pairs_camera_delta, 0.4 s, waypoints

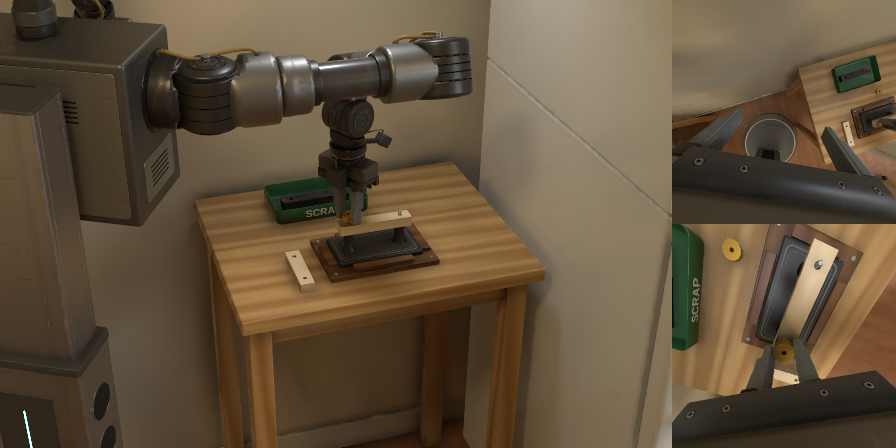R 24 -19 2066, 1 86 51, 77 32 -56, 26. L -404 -272 1972, 9 64 76, 98 10 -19, 110. Base. Camera 1930, -1 -86 -51

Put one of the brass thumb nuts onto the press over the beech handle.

R: position x=+0 y=+1 z=+1 rotation rx=+0.5 ry=+42.1 rz=+24.7 grip=-6 | L: position x=+0 y=+0 z=+1 | base forward=+0 left=+0 turn_left=+0.0
